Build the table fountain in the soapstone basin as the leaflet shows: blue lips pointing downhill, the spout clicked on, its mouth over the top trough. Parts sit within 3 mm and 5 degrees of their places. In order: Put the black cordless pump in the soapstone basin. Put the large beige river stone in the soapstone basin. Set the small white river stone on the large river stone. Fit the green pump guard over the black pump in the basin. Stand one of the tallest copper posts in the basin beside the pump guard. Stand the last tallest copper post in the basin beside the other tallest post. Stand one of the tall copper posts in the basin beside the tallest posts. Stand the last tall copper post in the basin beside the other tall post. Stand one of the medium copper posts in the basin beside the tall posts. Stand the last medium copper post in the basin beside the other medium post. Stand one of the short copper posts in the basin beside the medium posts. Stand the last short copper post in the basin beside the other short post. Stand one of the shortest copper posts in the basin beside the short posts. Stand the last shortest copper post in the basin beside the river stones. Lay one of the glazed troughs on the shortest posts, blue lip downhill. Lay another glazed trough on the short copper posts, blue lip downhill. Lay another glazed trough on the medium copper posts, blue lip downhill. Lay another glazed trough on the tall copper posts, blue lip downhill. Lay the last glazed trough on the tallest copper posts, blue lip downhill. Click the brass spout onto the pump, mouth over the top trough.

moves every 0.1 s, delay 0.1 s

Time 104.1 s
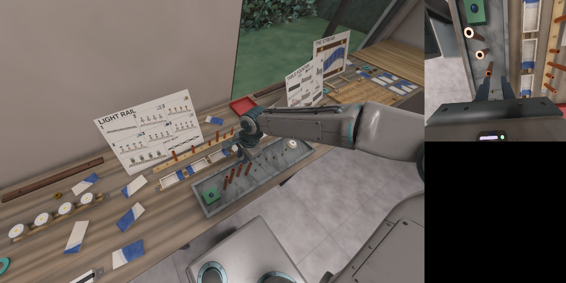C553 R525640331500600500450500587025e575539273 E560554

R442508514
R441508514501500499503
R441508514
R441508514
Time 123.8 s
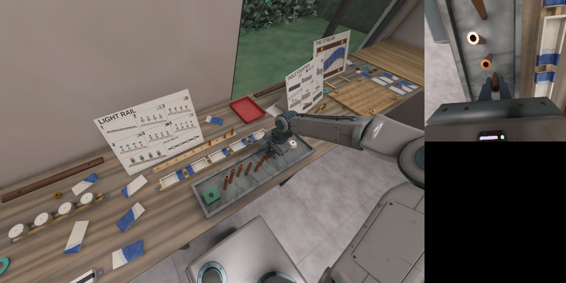C553 R569660348500600500450500587015e596555279 E560554

R500510500
R500509500
R500505500
hold
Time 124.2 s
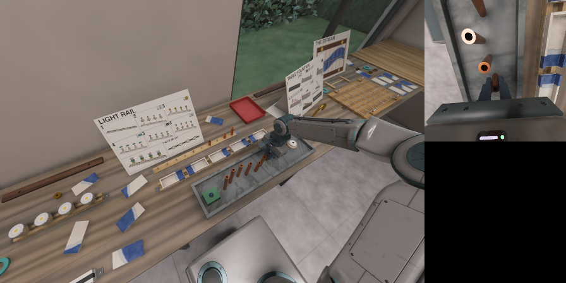C553 R569664348500600500450500587015e597557280 E560554

hold
R500501500500500500511
R500499500
R500488500
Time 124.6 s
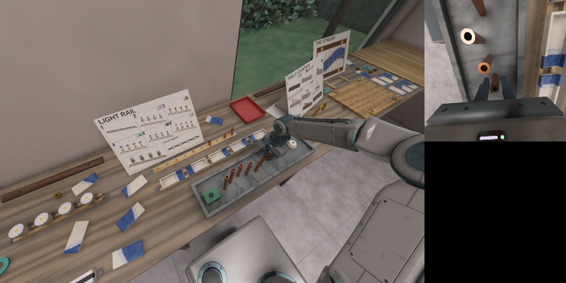C553 R569664348500600500450500587026e596557280 E560554

R500477501
R497471504
R491473510
R478484524
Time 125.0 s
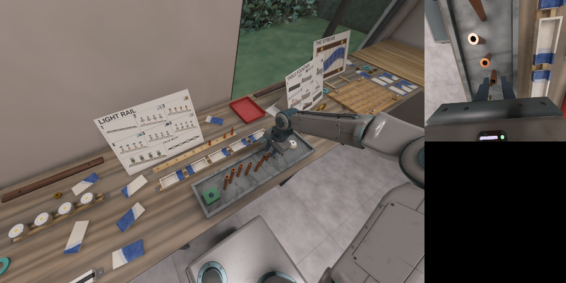C553 R568655349500600500450500587026e595554278 E560554

R465495537
R457503545
R456506547500500500503e470532540
R456507548e466536539
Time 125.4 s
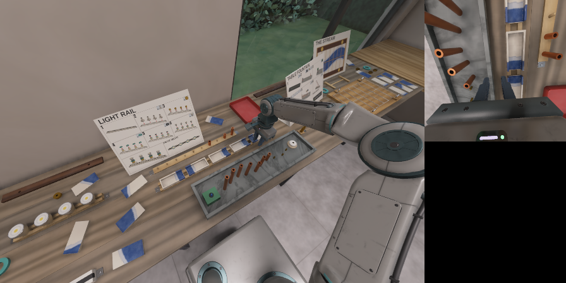C553 R554653365500600500450500587026e587559288 E560554

R456507548e460538537
R457507545e455539532
R461506542501500499500e452540527
R470504533
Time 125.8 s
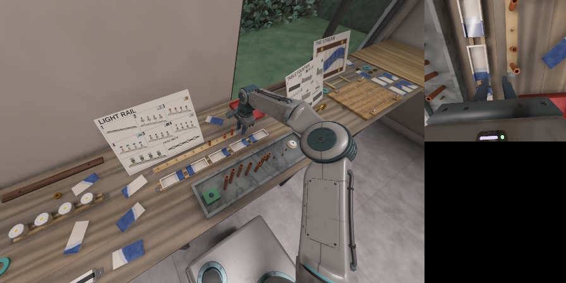C553 R535656384499600499450500587029e571575304 E560554

R480503522
R491501511
hold
hold
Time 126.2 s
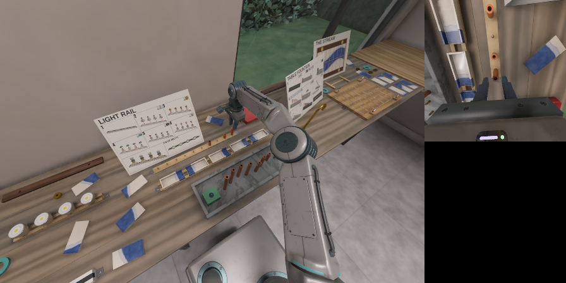C553 R528657392500600500450500587029e557587310 E560554

R500500500
R500502500
R500512500
R501522500
